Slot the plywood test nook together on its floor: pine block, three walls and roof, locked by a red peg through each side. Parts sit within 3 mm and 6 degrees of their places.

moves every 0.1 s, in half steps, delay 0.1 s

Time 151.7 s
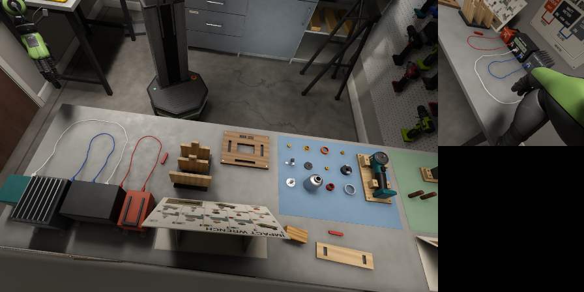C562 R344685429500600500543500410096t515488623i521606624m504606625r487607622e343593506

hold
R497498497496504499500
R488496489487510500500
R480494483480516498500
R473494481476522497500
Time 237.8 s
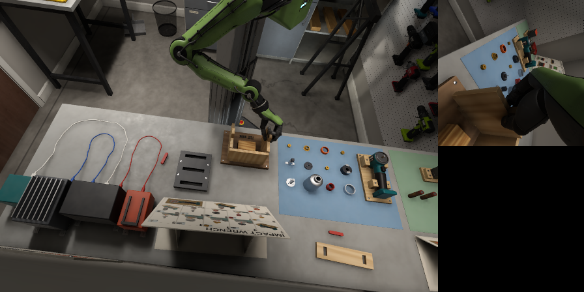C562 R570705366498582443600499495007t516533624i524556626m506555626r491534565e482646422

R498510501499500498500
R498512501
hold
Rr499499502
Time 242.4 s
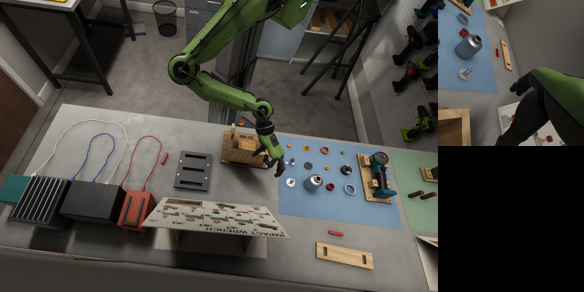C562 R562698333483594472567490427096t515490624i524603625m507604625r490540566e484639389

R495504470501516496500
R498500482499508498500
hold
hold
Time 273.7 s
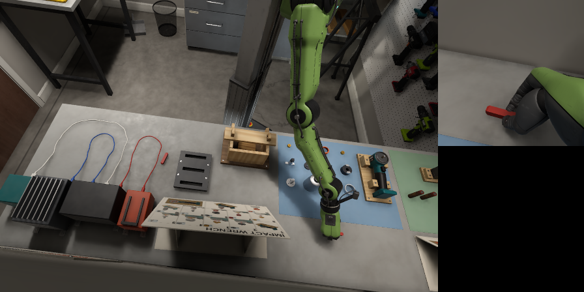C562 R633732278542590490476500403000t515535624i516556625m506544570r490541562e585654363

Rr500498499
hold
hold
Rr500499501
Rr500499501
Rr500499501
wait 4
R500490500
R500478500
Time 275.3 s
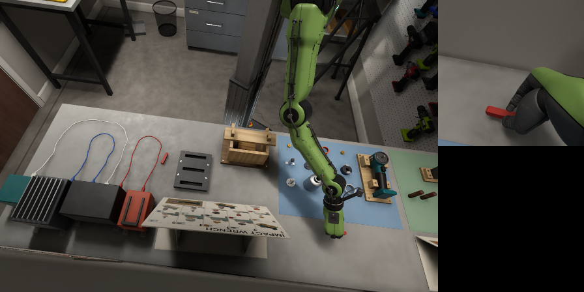C562 R633724278541590488475499403001t515534624i516556625m506544568r490538562e578656365

R490426541497500503500
R486430555496500501500
R483440573496496501500
R481450584496492501500
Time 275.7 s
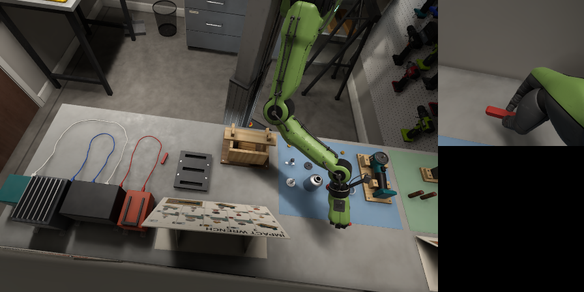C562 R630709286539591485474496404001t515534624i516556625m506544568r490538562e564658368

R480466586499490503500
R481480580501490502500
R485490564500492500500
R490496547502494499500
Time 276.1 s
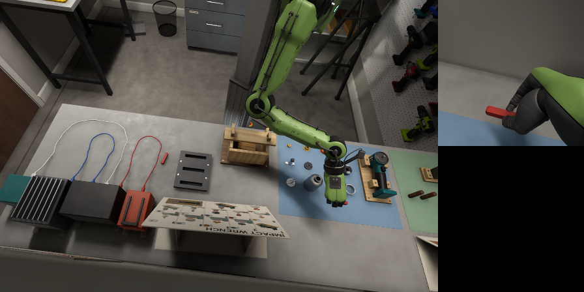C562 R625701303539591486479494402001t515534624i516556625m506544568r490538562e549657374

R496500527
R501500510500498500500
hold
hold
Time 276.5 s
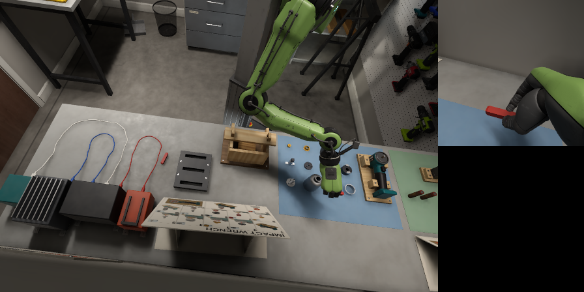C562 R624700309540591488482495402001t515534624i516556625m506544568r490538562e544657376

B499500499
B492500495
B478500486
R497498503500500500500 B463501474
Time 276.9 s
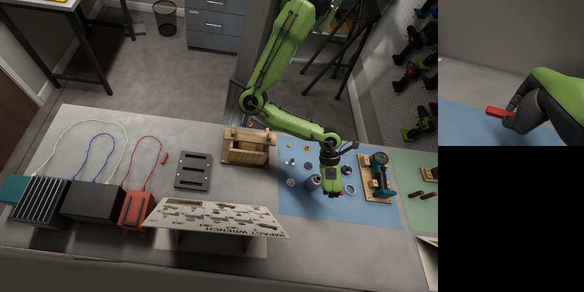C562 R623700309539591488482495402001t515534624i516556625m506544568r490538562e543657376

R487496506 B451502464
B443502460
B440502461
B442502462
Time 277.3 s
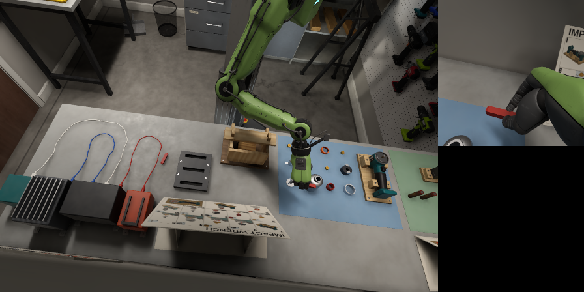C562 R593701318538591485473495404001t515534624i516556625m506544568r490538562e520657392

B449502465
B459501473
B473501483
R507502496 B488500493
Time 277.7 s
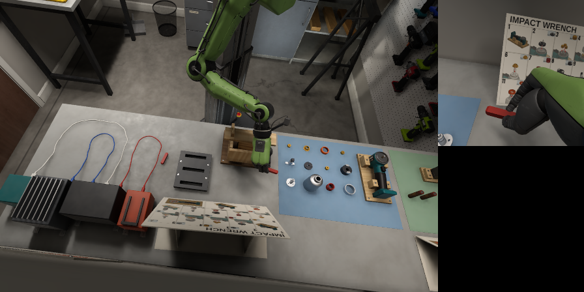C562 R561700332537591480464495407001t515534624i516556625m506544568r490538562e496657412

hold
hold
hold
hold
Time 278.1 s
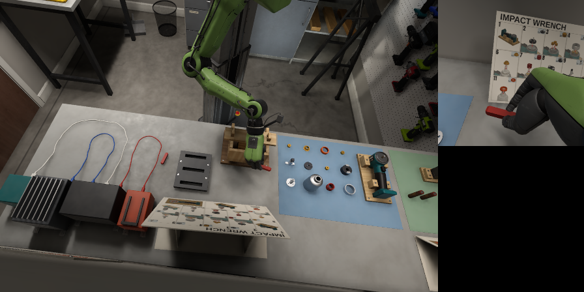C562 R558701333536591480462495407001t515534624i516556625m506544568r490538562e493657415

hold
hold
hold
hold
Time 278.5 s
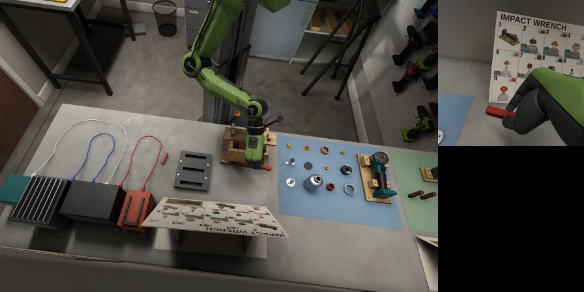C562 R557700333536591480463495407001t515534624i516556625m506544568r490538562e493657415

R499494523500496500500
R494486554500494500500
R490482579503490501500
R491480591503486501500
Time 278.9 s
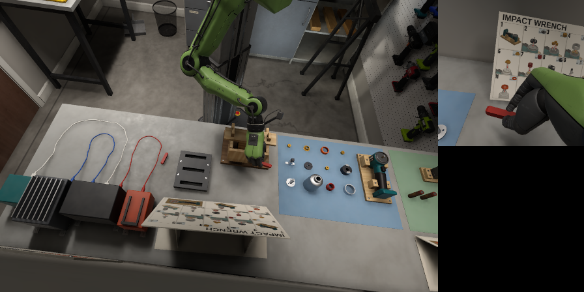C562 R557699338537591481465495407001t515534624i516556625m506544568r490538562e489656417

R495482594504482501500
R495488588504482499500
R496498573504484499500
R496508558506486500500
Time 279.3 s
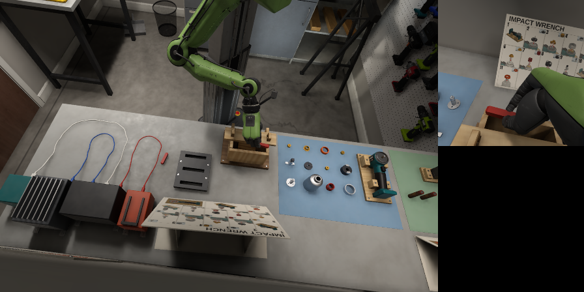C562 R556695357538592488476497403001t515534624i516556625m506544568r490538562e478649423

R498514539504490501500
R499516523504494499500
R500514513
R500508506502498499500
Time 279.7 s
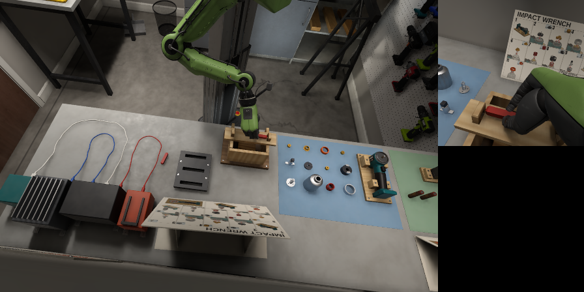C562 R555697366539592493483500401001t515534624i516556625m506544568r490538562e474647427

R501504502
hold
hold
hold
